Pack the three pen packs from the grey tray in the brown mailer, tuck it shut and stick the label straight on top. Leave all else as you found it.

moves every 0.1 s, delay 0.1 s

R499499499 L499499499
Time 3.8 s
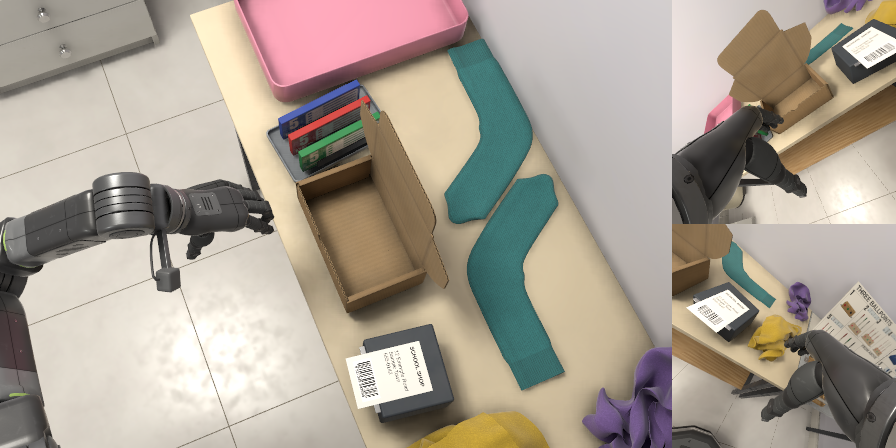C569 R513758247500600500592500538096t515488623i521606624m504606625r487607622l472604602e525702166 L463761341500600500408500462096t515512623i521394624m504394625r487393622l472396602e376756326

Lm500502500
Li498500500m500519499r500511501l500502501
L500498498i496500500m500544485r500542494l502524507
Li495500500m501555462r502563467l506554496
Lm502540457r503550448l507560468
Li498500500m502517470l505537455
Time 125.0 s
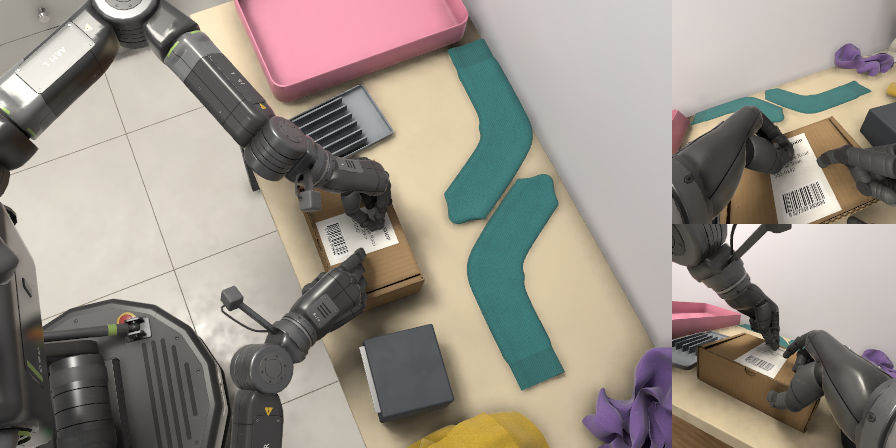C569 R504781337521574564576447537039t515510624i515584625m507544574r490540566l478539560e468770219 L517779354524589462407511466000t518459622i518450625m507456565r490458558l478459553e426729420

L480504493t497499499i500500499m500500502r500501502l500501501e496500503
L480504493t498496497i501505497r500500501l501500501e496501503
L480504493t498494497i501506497m500500499r500499499l501500500e496503504
L480504493t498493498i501507497l500499498e496502504
L480504493t499492498i501507497m500500497r500499498
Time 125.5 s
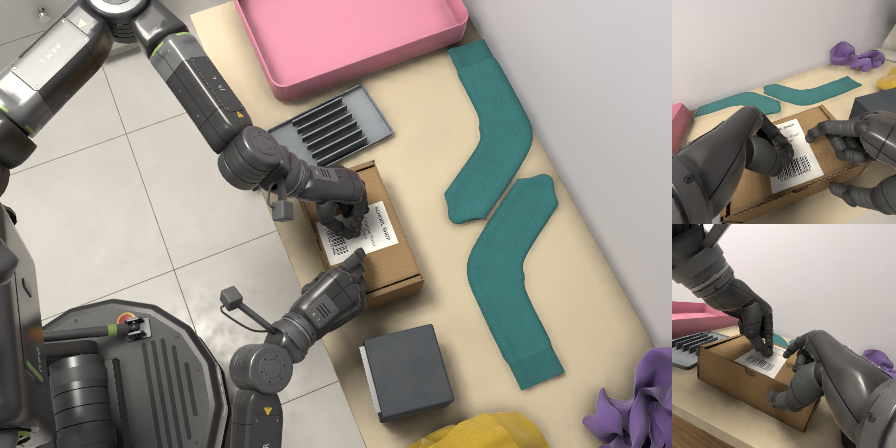C569 R504781337521574564576447537039t515510624i515584625m507544574r490540566l478539560e468770219 L508780351524589462407511466000t518460621i518451625m507456566r490458559l479459553e423729422

L480504493t499491498m500500498
L482504493i501508496r500500499
L488504496t498491498i501509496
Lt498491498
L497504499t498490498i501510496
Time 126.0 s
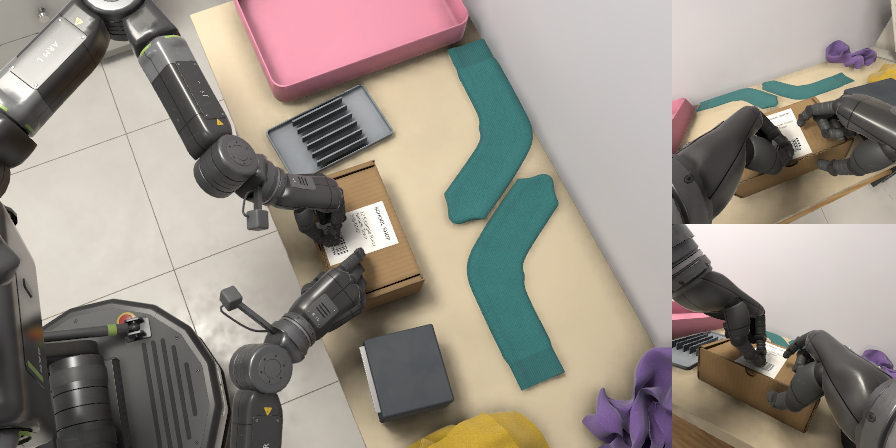C569 R504781337521574564576447537039t515510624i515584625m507544574r490540566l478539560e468770219 L500780348525589462407511466000t518459622i518450625m507455563r490457557l478459551e421730423

L497504499r500499499
hold
hold
R496491494e501491494 L502497501t497498500i499503499m500499499l500499499
R493484487 L508491503t497499500m500500501r500501501l501500501
R495477479 L519490507t497499499i499502499m500501503r500502503l501501502
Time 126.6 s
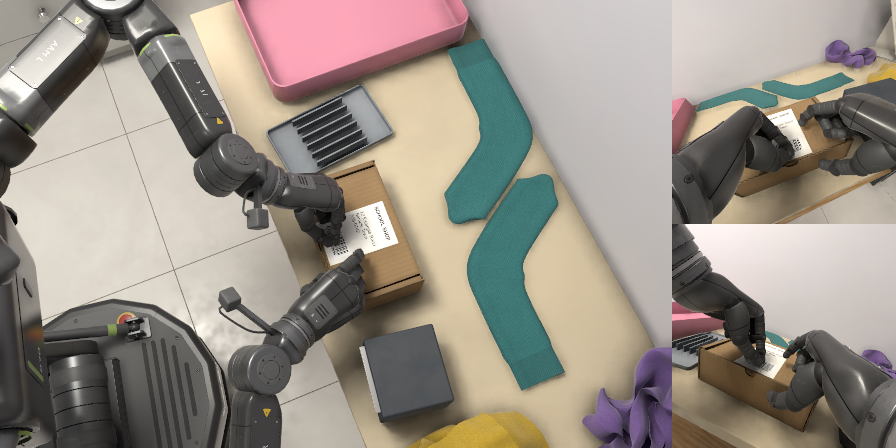C569 R503779335521574564576446537039t515510624i515584625m507544574r490540566l478539560e468769218 L501779349524589462407510466000t517460624i518450625m507455563r490456556l478458551e421730423

R499475473 L528493510m500501504r500502503l501502503
R505470467 L535495513r500501503e510496492
R507468463 L537497514m500500502l500500502e512496490
R508468463 L530499511l500500501e511499491
R507469464 L521503508e508502493
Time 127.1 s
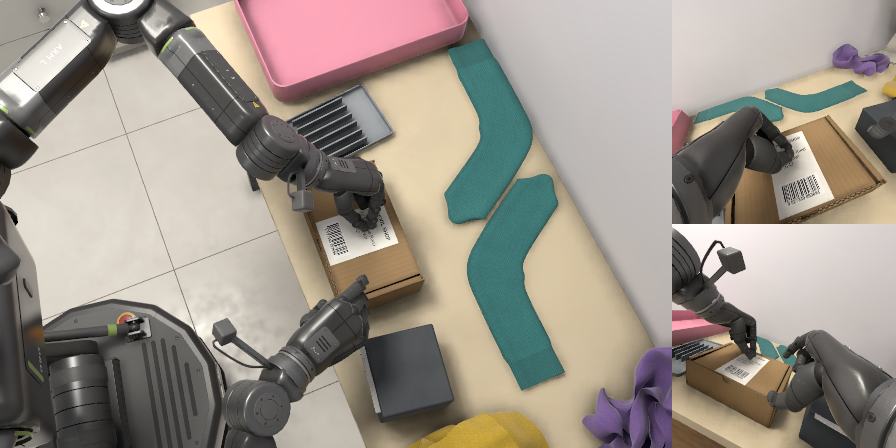C569 R504767322521574564576447536039t515510624i515584625m507544574r490540566l478539560e465758204 L515777354523589462406510466000t516461624i517450625m507456567r490459560l479460554e425727420

R506474471 L510507504
R504480479 L503509502
R502491489 L499507500t499497499
Lt499496498i501502499m500500501
Lt499493497i502506497m500500499
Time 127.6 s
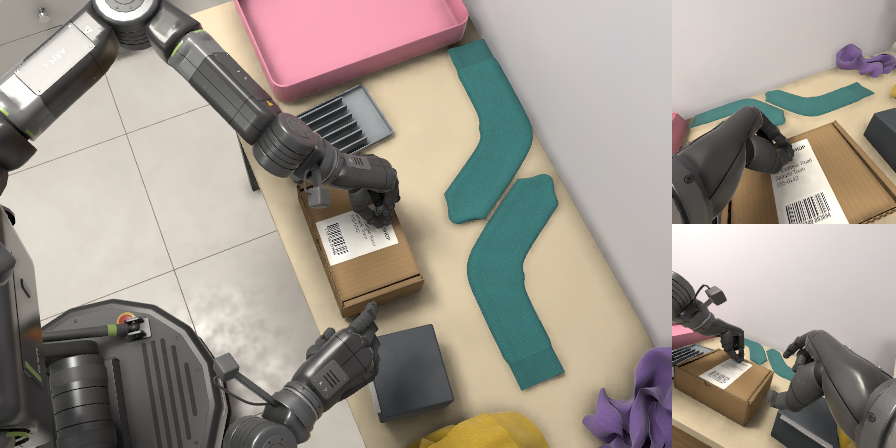C569 R507756309521574564576447537039t515510624i515584625m507544574r490540566l478539560e459747193 L521779356524589462407510466000t517461623i517450625m507456568r490459560l479460555e427729418

R500499501 L499505500t499491496i502507496m500500498r499499498l500499498
Lt499491497i501507497m500500497r499499497
Lt499492497i501507497m500500497l500499498
Li500507497m500499498r500499498l500499498
Lt498494497m500499498r500499498
Li500507497
